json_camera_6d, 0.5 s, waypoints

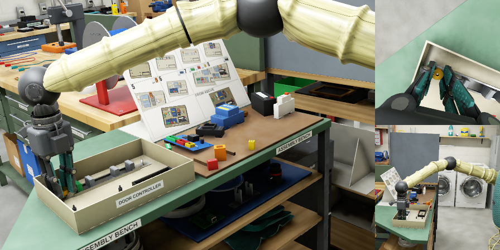R -286 136 1000, 10 93 35, 71 -31 64, 21. Camera 487, -10 -93 -35
{"arm": {"position": [-0.286, 0.136, 1.000], "rotation": [-0.702, -0.185, 0.688, 0.706, -0.310, 0.637], "gripper": 0.021}}

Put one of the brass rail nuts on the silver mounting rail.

{"arm": {"position": [-0.286, 0.138, 1.000], "rotation": [-0.467, -0.268, 0.843, 0.879, -0.243, 0.410], "gripper": 0.036}}
